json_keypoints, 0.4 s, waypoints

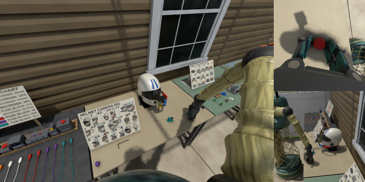R 610 -679 842, 1 -1 -100, -86 50 -1, 51. Base. Head -15 40. Camera 133 -23 1685, 74 -19 -64, -26 -97 0
{"arm": {"points": [609.3, -678.1, 962.5, 641.0, -697.3, 842.9, 579.4, -661.3, 842.1]}, "base": [0.0, 0.0, 0.000], "head": [-0.258, 0.699]}

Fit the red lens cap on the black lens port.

{"arm": {"points": [609.0, -678.2, 953.5, 640.7, -697.4, 833.9, 579.1, -661.5, 833.1]}, "base": [0.1, 0.0, 0.000]}
